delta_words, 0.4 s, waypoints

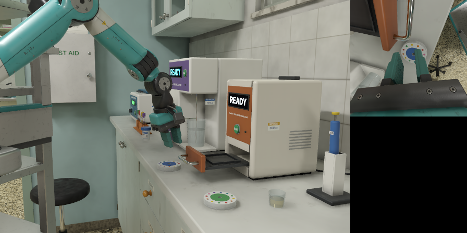R -7 212 954, 23 97 11, -80 26 -54, 24. Camera 318, 0 14 99, 100 0 0

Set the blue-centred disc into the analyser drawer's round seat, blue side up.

R left 18 up 20 away 56 tipnear 8 ccw 14 tipleft 12
